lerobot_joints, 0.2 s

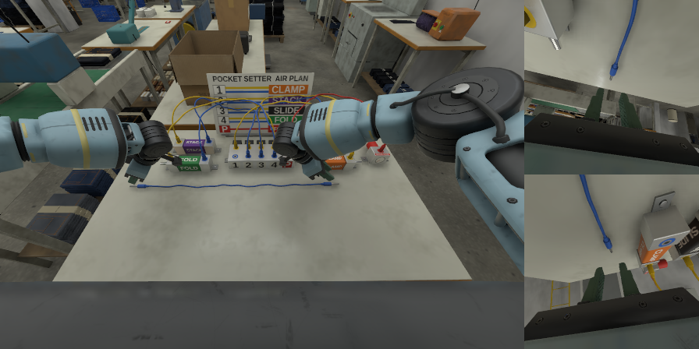R joints 120 8 -130 76 88 -96 -23, 542 -219 874, 0 -73 -69, 100 -2 1, 28. L joints 119 41 -123 90 68 -93 -35, 530 414 874, 0 66 -75, -100 -2 -2, 28. Torso joints 433. Base. Head 0 52. Camera 175 0 1337, 61 0 -79, 0 -100 0
{"right_j1.pos": 120.4, "right_j2.pos": 7.8, "right_j3.pos": -130.2, "right_j4.pos": 75.9, "right_j5.pos": 87.6, "right_j6.pos": -96.4, "right_j7.pos": -23.4, "right_grip.pos": 25, "left_j1.pos": 119.2, "left_j2.pos": 41.1, "left_j3.pos": -122.8, "left_j4.pos": 90.2, "left_j5.pos": 67.6, "left_j6.pos": -93.2, "left_j7.pos": -35.2, "left_grip.pos": 26, "t1.pos": 433.4, "forward.pos": 0.0, "left.pos": 0.0, "turn_left.pos": 0.0, "pan.pos": 0.0, "tilt.pos": 52.1}

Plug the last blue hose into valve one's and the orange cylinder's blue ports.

{"right_j1.pos": 118.4, "right_j2.pos": 7.0, "right_j3.pos": -131.4, "right_j4.pos": 74.3, "right_j5.pos": 86.0, "right_j6.pos": -95.9, "right_j7.pos": -24.6, "right_grip.pos": 25, "left_j1.pos": 117.1, "left_j2.pos": 39.9, "left_j3.pos": -123.7, "left_j4.pos": 88.0, "left_j5.pos": 66.0, "left_j6.pos": -92.3, "left_j7.pos": -35.7, "left_grip.pos": 26, "t1.pos": 433.4, "forward.pos": -0.1, "left.pos": 0.0, "turn_left.pos": 0.0, "pan.pos": 0.0, "tilt.pos": 52.1}
